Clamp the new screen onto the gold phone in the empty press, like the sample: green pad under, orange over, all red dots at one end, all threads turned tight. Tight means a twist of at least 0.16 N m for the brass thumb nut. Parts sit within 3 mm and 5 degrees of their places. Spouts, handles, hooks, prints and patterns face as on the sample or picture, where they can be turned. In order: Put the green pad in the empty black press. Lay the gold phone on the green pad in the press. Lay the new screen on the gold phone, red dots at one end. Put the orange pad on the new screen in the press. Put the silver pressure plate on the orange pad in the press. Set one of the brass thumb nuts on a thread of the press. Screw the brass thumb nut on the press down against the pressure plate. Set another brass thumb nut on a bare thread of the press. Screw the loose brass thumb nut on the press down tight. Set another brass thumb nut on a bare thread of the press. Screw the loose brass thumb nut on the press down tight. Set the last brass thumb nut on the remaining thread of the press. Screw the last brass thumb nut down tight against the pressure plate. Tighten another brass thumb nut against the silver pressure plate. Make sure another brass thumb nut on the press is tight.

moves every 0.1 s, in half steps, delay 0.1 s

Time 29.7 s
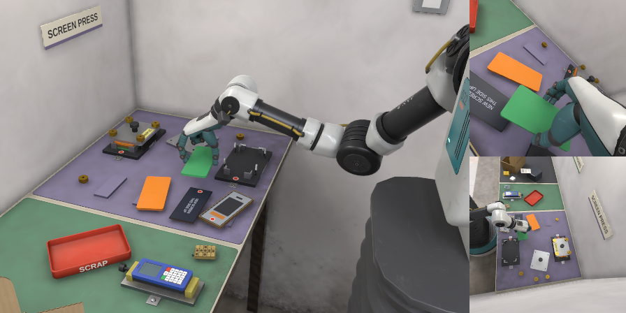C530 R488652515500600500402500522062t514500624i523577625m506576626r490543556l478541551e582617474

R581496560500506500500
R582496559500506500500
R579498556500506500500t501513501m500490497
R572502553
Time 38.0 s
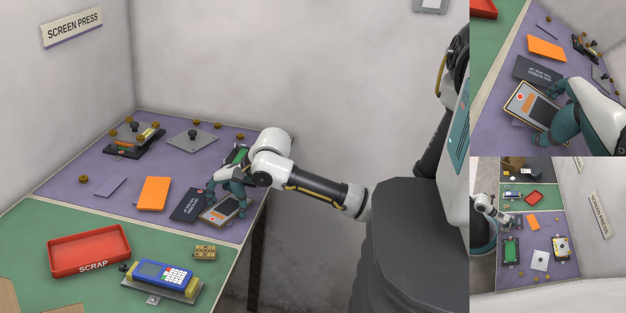C530 R504667480500600500418500558077t515501624i523592626m506593625r490540566l479539559e597634437

Rt500506500i500497499m500495500
hold
Ri501497500m500495500
Rt500505500i501494500m500495500
Rt500505500m500495500
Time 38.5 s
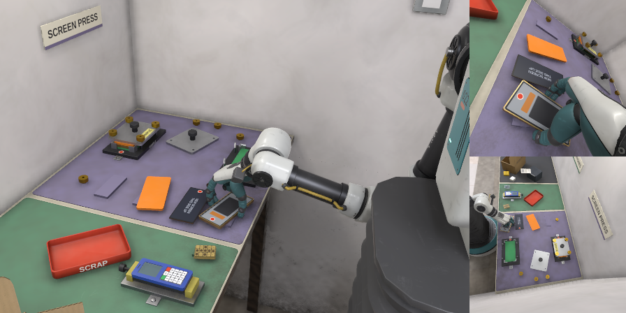C530 R504667480500600500418500558067t515506624i524589625m506587625r490540566l479539559e597634437

Rt500501500i500495500m500495500
Rt500504500i499499500m500499500
Rt500511500i499496500m500496499r500500498l500500498
Rt501519499i499493500m500494499r500500497l501500497
Rt501519499i500492500m500492499
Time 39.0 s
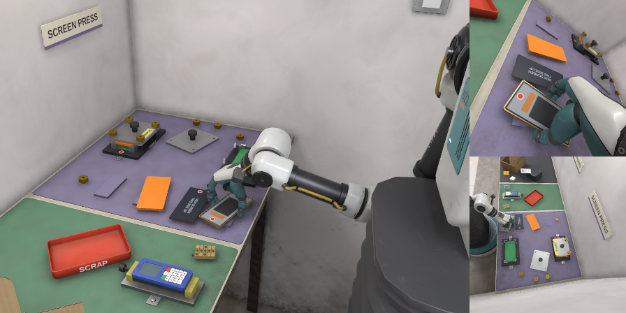C530 R504667480500600500418500558062t515508624i523585625m506585625r490540565l479539558e597634437

Rt501519499i500491500m500491499r500500497l501501497
Rm500490499r500500497
Rt501518498r500500497l500500498
Ri499490499r500500497l500500498
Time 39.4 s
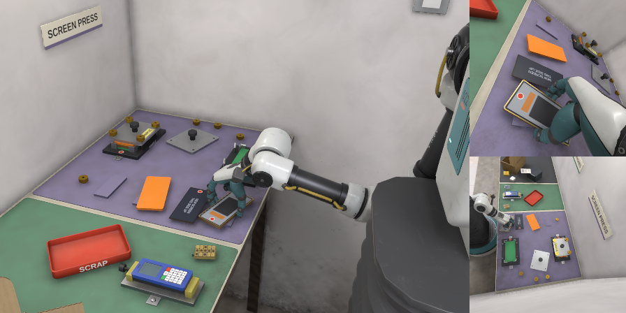C530 R504667480500600500418500558061t515509625i524585625m506585625r490540561l479540554e597634437

hold
R499494498r500501497l500501498
R500478500
R502458504
R505442522500496500500i499492500r499501498l500501499
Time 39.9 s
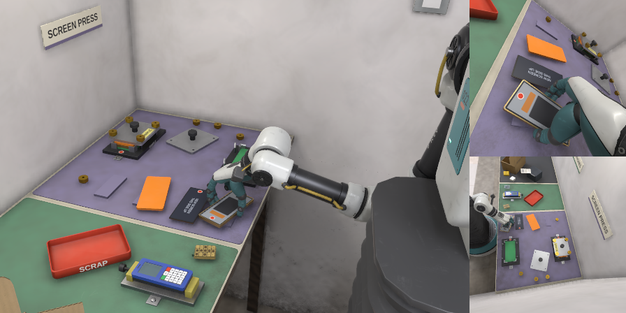C530 R504664480500600500418500558061t515508624i524584625m506584625r491541558l479541552e596634438

R511436546500492500500
R515448573500488500500
R520466591500486500500r500502499
R523482601500484500500
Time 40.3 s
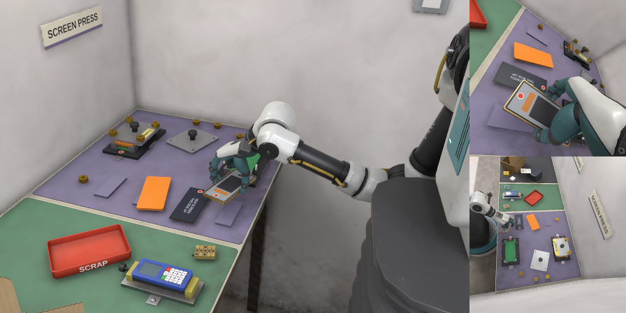C530 R506653492500600500415500552061t515509624i524585625m506585626r490542556l478542551e601628460

R523492601500482500500
R523496596500482500500
R521494597501484502500
R520496595501484502500
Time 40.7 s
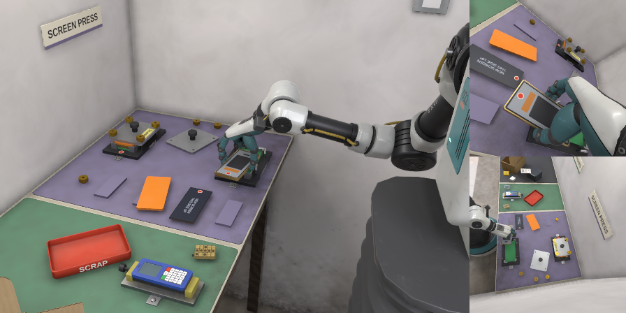C530 R511652515500600500408500540061t515509624i524585625m506585626r490543556l478542551e611612484

R521502588500486500500
R516512570500488500500
R510520549501492502500
R506526524
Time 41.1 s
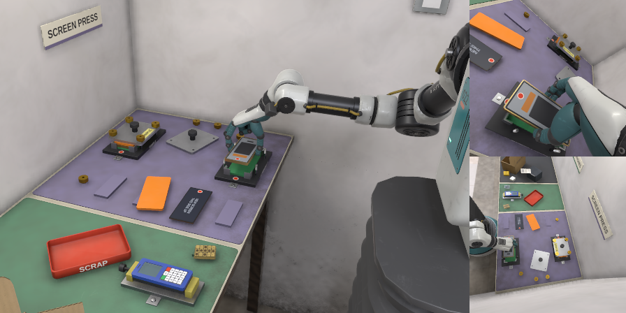C530 R515655533500600500405500530061t515509624i524585625m506585626r490543556l478542551e611604492

R502524504502498499500
R500512496
R501500497
hold
